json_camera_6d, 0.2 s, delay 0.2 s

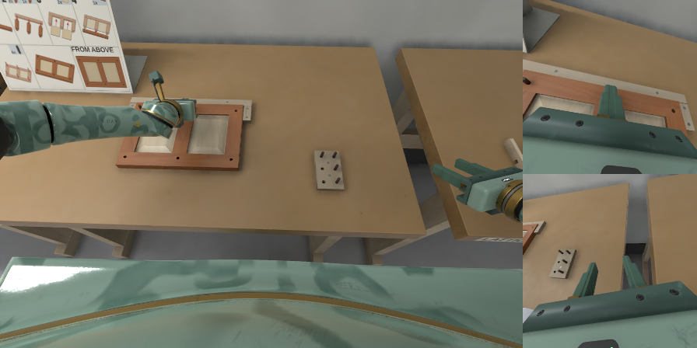R 406 -14 530, -20 -43 88, 97 -21 12, 46. L -228 -214 738, 2 -45 89, 100 3 -1, 0. Base. Camera 1469, 0 -47 -88
{"right": {"position": [0.406, -0.014, 0.530], "rotation": [-0.131, -0.881, -0.455, 0.972, -0.205, 0.118], "gripper": 0.046}, "left": {"position": [-0.228, -0.214, 0.738], "rotation": [0.019, -0.891, -0.454, 1.000, 0.026, -0.010], "gripper": 0.000}, "base": [0.000, 0.000, 0.000]}

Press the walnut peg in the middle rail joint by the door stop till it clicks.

{"right": {"position": [0.406, -0.014, 0.530], "rotation": [-0.131, -0.881, -0.455, 0.972, -0.206, 0.117], "gripper": 0.046}, "left": {"position": [-0.228, -0.205, 0.750], "rotation": [0.019, -0.890, -0.455, 1.000, 0.026, -0.010], "gripper": 0.000}, "base": [0.000, 0.000, 0.000]}
